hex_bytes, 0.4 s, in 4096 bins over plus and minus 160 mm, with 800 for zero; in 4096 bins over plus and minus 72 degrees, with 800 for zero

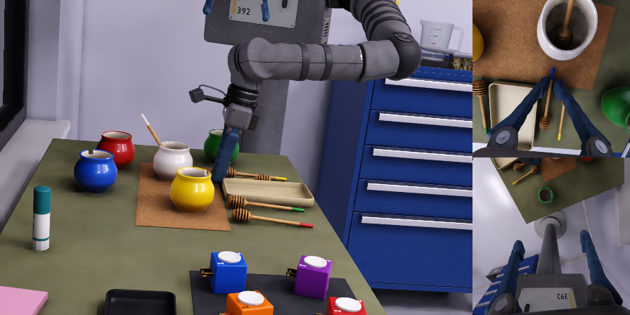R 14 119 1650, 0 100 0, -99 0 11, 124. L 10 437 1386, -17 98 -1, -8 0 100, 13. Camera 452, 3 27 96, 99 -11 0

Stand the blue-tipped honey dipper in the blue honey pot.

8008008008008008000007F9803803800800800F23
